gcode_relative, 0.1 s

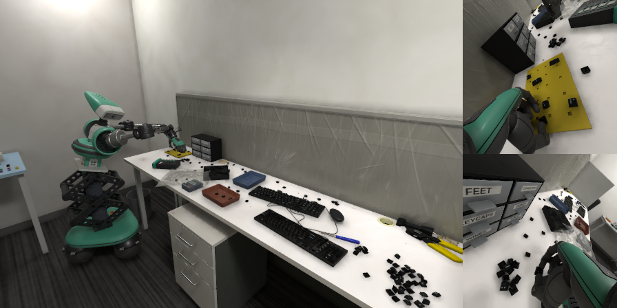R 600 -299 79, 2 1 -100, 31 -95 -1, 3, tips 18 34 106, 19 59 108, 7 44 65, -10 42 57, -22 41 52. L 677 32 21, 0 -1 -100, -45 89 0, 10, tips 18 -30 106, 18 -65 107, 6 -44 74, -10 -40 66, -21 -39 59. Base. Camera -181 -2005 702, 57 76 -33, 80 -60 -1

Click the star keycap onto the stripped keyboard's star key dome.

T1 G91 G1 X-10.0 Y-27.0 Z0.8 A-0.4 B0.3 C-6.5 S0.4
T2 G91 G1 X0.0 Y0.0 Z0.0 A0.0 B0.0 C0.0 S9.8
